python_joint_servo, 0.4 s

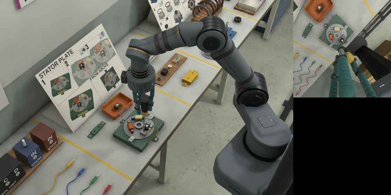R joints 33 -70 30 89 -25 74 17, 506 133 204, 1 -7 -100, 3 -100 7, 37. Torso joints 771. Base. Camera -126 826 1274, 45 -51 -73, -74 -67 1
arm.servo_j([0.571, -1.227, 0.517, 1.561, -0.433, 1.300, 0.291])
arm.gripper.move(0.037)
torso.move(0.771)
base.move(0.000, 0.000, 0.000)

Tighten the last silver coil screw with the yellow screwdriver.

arm.servo_j([0.600, -1.211, 0.564, 1.485, -0.399, 1.375, 1.084])
arm.gripper.move(0.022)
